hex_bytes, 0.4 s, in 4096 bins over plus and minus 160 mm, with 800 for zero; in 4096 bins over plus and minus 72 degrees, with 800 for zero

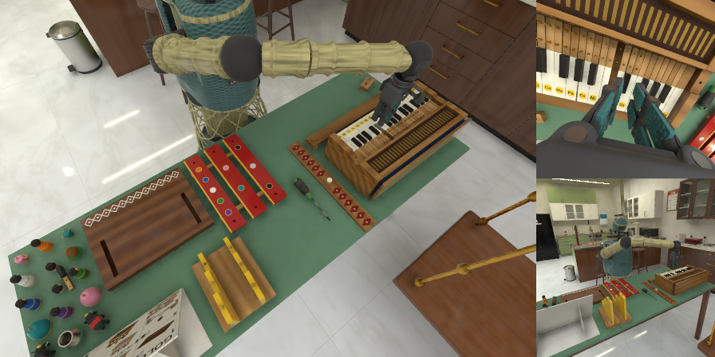R 396 704 644, -5 100 -3, -81 -6 -59, 19. Base. Camera 890, -1 87 49, 100 1 0

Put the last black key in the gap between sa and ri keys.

7FF8196AD800800800D51800800800
